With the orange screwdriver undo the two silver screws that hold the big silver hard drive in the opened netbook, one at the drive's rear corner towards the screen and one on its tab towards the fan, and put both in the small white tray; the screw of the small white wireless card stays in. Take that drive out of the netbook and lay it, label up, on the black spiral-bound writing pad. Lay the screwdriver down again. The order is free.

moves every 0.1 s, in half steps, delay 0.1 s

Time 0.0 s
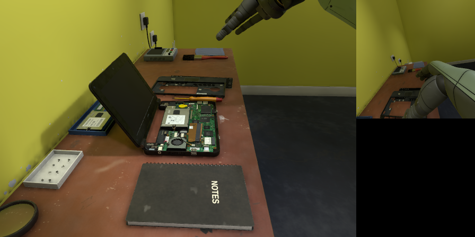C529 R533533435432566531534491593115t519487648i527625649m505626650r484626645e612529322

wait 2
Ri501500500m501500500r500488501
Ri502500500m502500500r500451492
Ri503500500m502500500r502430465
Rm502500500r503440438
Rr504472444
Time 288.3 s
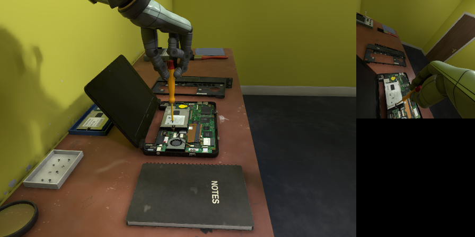C529 R493548390506600504582493557004t520545648i531566650m508569650r486552567e550479344

R501498502498558499500
R501500502498552501500
R501500504498546501500
R501502502498534501500
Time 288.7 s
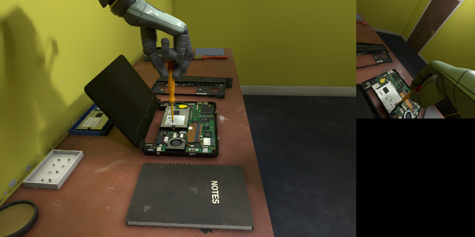C529 R493549391507600501598493519004t520545648i531566650m508569650r486552567e538467352

R501502502498520501500
R500502500498510501500
hold
hold
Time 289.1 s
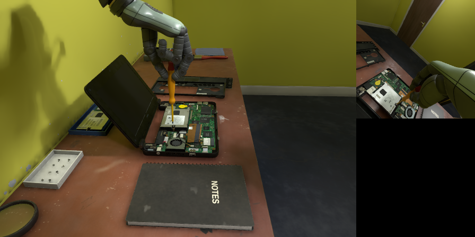C529 R493549391507600499600493505004t520545648i531566650m508569650r486552567e532459357

hold
R501496502
R500492506500498500500
R498484515500496500500
R496476524500492500500
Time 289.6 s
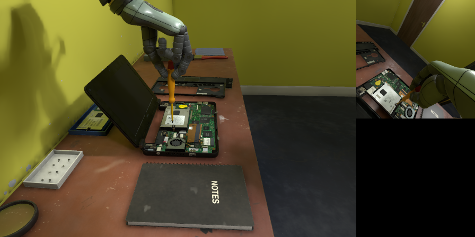C529 R493548391507600499600493506004t520545648i531566650m508569650r486552567e532459358

R493468537500490500500
R493464545500488500500
R492464548500486500500
R492464550500486500500
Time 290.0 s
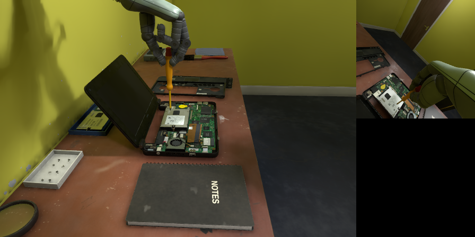C529 R491542399507600499599494513004t520545648i531566650m508569650r486552567e533459360

R490462550502486499500
R490464548502486499500
R491466546502486499500
R493468543500488500500
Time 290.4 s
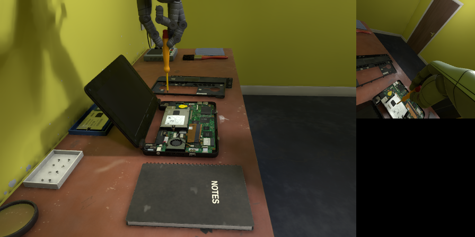C529 R489534410507600500597493524004t520545648i531566650m508569650r486552567e532456364

R496476532500490500500
R497486519t502517494i497491496m500491496
R498494509502498499500
hold
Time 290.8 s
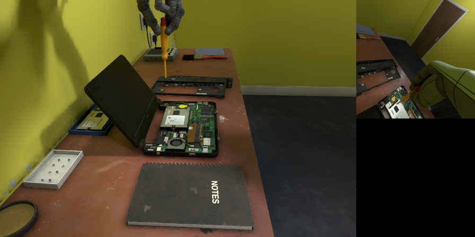C529 R488528417507600500595493531004t520545648i531566650m508569650r486552567e531453366

Rt501511496i499493497m500493497
hold
hold
R502508499e502514499
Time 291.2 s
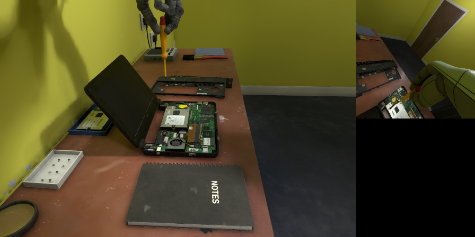C529 R488528418507600501595493531004t520545648i531566649m508569650r486552567e531453366

R500524500e502528499
R500540500e502542499
R500548500e500544500
R500554500e496538501
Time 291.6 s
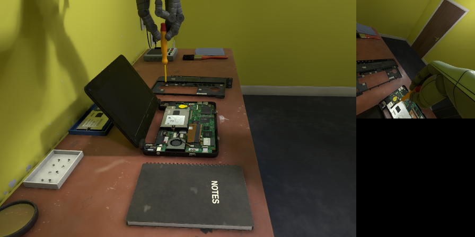C529 R488533418507600501595493531004t520545648i531566649m508569650r486552567e531458366

R500550500e496538501
R500544500e500542500
R500540500e502546499
R500530500e505552497
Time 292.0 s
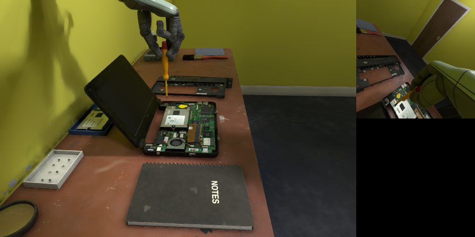C529 R488545418507600501595493531004t520545648i531566649m508569650r486552567e530467367

R500514500e507534496
hold
hold
hold
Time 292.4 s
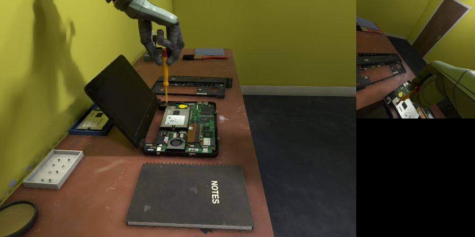C529 R488548418507600501595493531004t520545648i531566649m508569650r486552567e531474366

hold
R501510496
R502516491
R500510494
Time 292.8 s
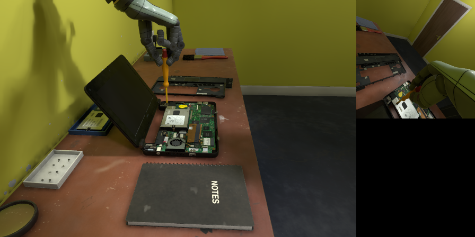C529 R488549417507600501595493531004t520545648i531566649m508569650r486552567e531474366

hold
R500500500
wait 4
R500498500
hold
hold
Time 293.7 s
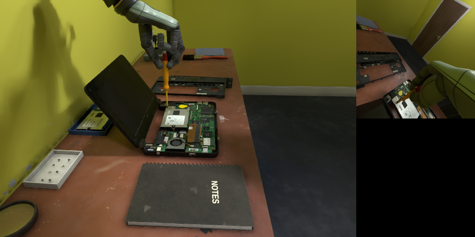C529 R488551416507600501595493531004t520545648i531566649m508569650r486552567e531474366

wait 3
R500504500
R500508500
hold
R501506498t502514496i498493498m500492497
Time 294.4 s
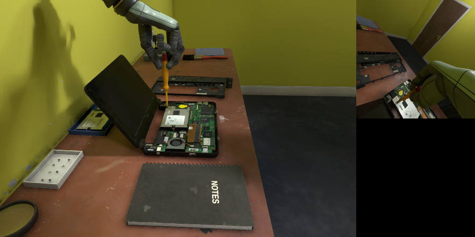C529 R488551417507600501595493531004t520545648i531566649m508569649r486552567e530473366

Rt503516495i497492498
Rt503517494i497491497m500491496
hold
hold
R502508499500494500500t503523491i497488495m500487494
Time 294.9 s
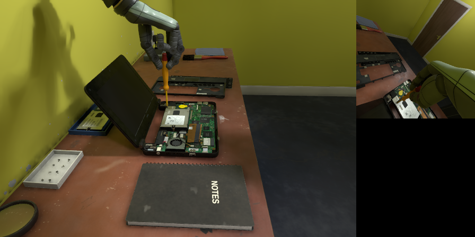C529 R488551416507600501595493531004t520545648i530566650m508569650r486552567e530473366

R502508499500486500500t503525490i497487495
R503508497498478501500
R503508497498472501500i497486494
R501508498500470500500
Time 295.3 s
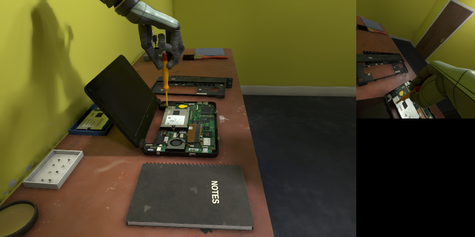C529 R488551416507600501591493540003t520545648i531566650m508569650r486552567e534479363

R501506498502470499500
R501506498500470500500
R502508499500470500500
R504506499500468500500
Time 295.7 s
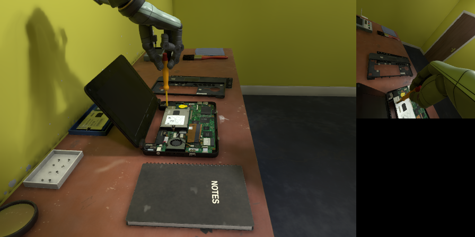C529 R488551416507600503580493559003t521545648i531566650m508569650r486552567e540488358

R503506497500468500500
R501506498500470500500
R499506498500470500500
R502506499500470500500
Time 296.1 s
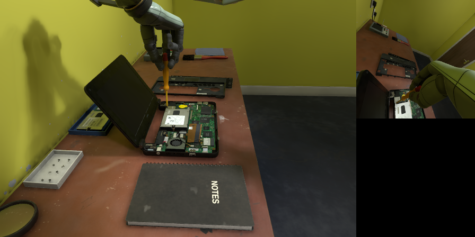C529 R488551416506600504565493576003t522545648i531567650m508568650r486552567e547495354

R504506499500468500500
R504506499500468500500
R504506499500470500500t498524490m499490495
R502506499500470500500
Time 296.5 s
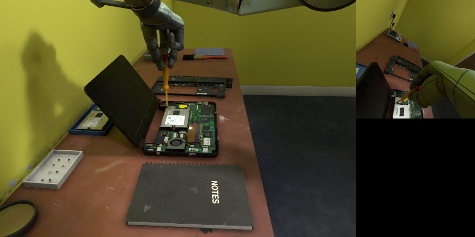C529 R489551416505600505546493589003t524546648i531568650m508567649r486552567e555501351

R502506499500470500500
R504506499500468500500t496524489
R504506499500468500500
R503506497500470500500
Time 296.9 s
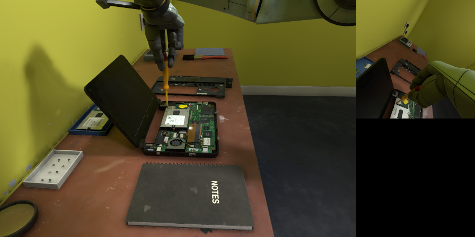C529 R489551416504600507524493597002t525546648i531568650m507566649r486552567e562506348

R501506498500470500500t495524490i497483493
R502506499500476500500
R504506499500482500500
R502506499t494524490
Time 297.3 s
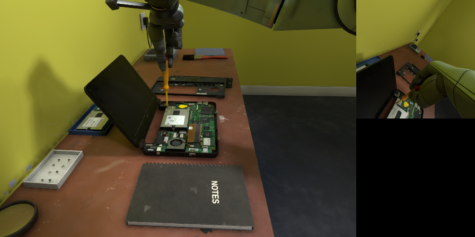C529 R489551416502600508504492600002t524546648i532568650m507566649r486552567e568509346

R502506499498496501500
hold
Rt493523490
Rt493525489
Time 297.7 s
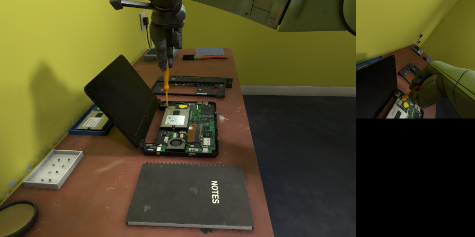C529 R489551416501600507500493600002t524546648i532567650m507566649r486552567e570510346

R502506499500494500500t493526488i496483493m500490495
R502506499500488500500
R502506499499480498500i495483493
R502506499499474498500
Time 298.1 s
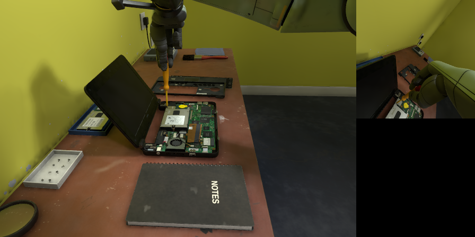C529 R489551416501600508496492600001t524546647i532567650m507566649r486552567e571510346

R502506499498472501500
R502506501498472501500t492526489
R502506501500472500500
R504506499500472500500
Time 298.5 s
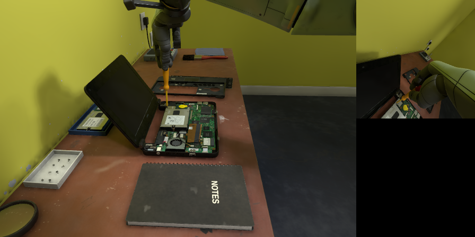C529 R489551416500600507476493597001t524547647i531568650m507566649r486552567e576512345

R504506499498472501500
R502506499498472501500t492525488
R502506499500476500500
R502506499500484500500
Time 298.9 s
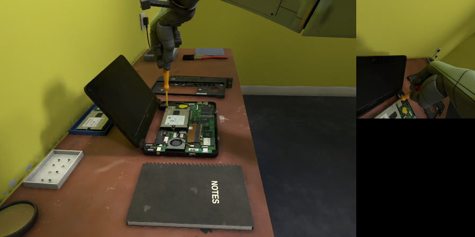C529 R489551416499600507457493590002t520547648i531567650m507569650r486552567e580513345

R502506499498492501500i497487494
Rt501526489i498489495m500483492
hold
hold
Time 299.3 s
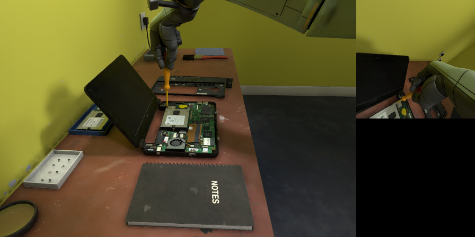C529 R490551416498600507450493586002t513546647i530562648m508571650r486552567e582514344

Rt504526489i498492496m499484493
hold
R501504498500498500500t505525490i498493497m498485494
R502504499500494500500t505522492i498495498m498486495
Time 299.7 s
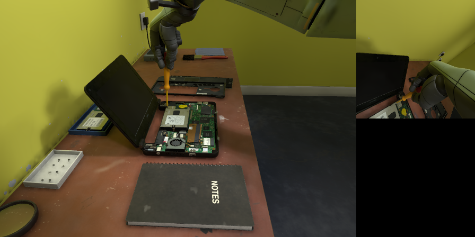C529 R490551417498600507450492586002t514546647i530561648m509572650r486552567e582514344

R502504499498486501500t505520493m498487495
R502504499498478499500t505518493i498495498
R502504499499472498500t505517494
R501506502500468500500
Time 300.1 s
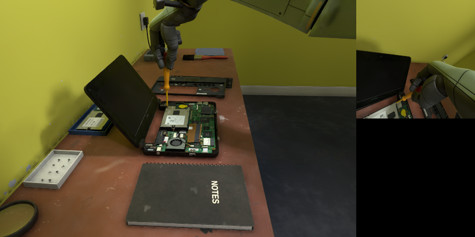C529 R490551417497600507442493581002t515546647i530563649m508572650r486552567e583514345

R502506501498466501500t504516494m500488495
R502506501498468501500
R502506499500468500500
R502504499500466500500
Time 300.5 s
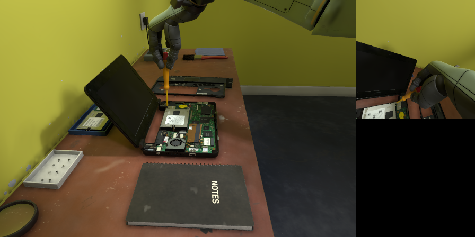C529 R490551417495600506424492565003t517546647i530565649m507571650r486552567e585514346

R501504502499468498500t503515495i498493497
R501506502498474499500
R502506501498480501500
hold
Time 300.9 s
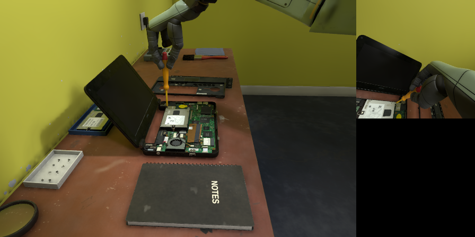C529 R489551417494600505412493546003t518546647i530565649m507570650r486552567e585514349

R502504499500496500500
hold
hold
R500506500499488498500
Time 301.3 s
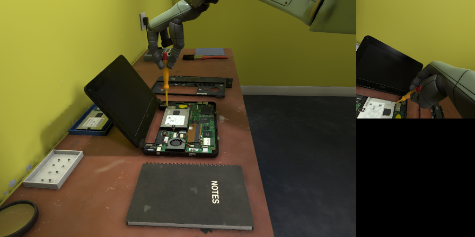C529 R490551417494600505410492542003t519546648i531565649m507570650r486552567e585513349

R500506500499476498500
R501506502499462498500
R501504502499452498500
R501504502498448501500
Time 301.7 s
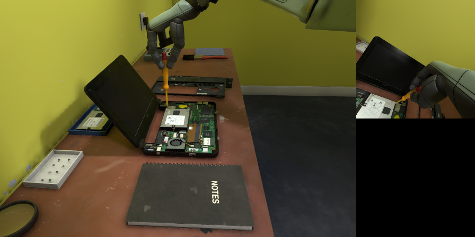C529 R490551417494600504404493526003t519546648i531566649m507570649r486552567e583512352

R501504504498446501500
R501504504499446498500t502515495
R499504502499446498500
R499504502498446501500
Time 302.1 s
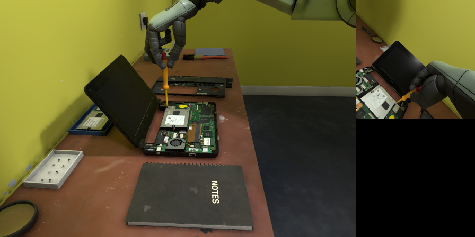C529 R489551418493600502401493487003t519546648i531566649m507570649r486552567e578508362

R499504502498446501500
R499504502499446498500
R498504501499446498500
R498504501499446498500
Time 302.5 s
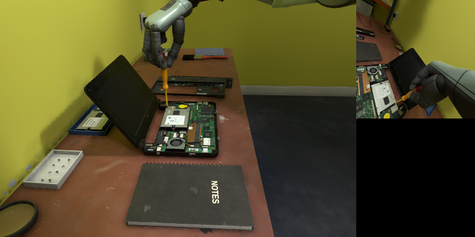C529 R489551418493600499414493449003t519546648i531566649m507570649r486552567e571501373

R498504501499446498500
R498504501499446498500
R498504501500448500500
R498504499500458500500
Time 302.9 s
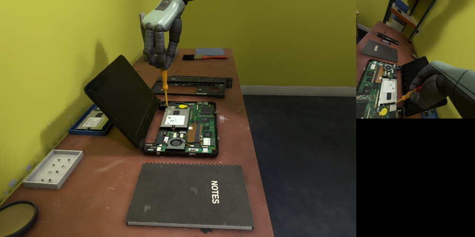C529 R488551418494600496442493419003t519546648i531566649m507570649r486552567e561489383

R499502498499470498500
R502502499499482498500
hold
hold
